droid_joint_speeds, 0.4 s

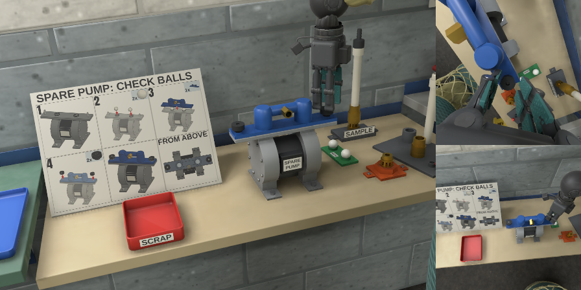R joints 132 20 65 108 126 73 29, 610 71 1000, -1 0 -100, 71 -71 0, 38. Torso joints 484. Camera -312 551 1406, 87 -19 -45, -25 -96 -8

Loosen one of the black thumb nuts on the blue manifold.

[-0.02, 0.00, -0.03, 0.03, -0.04, -0.05, 0.02, 0.66, 0.000]
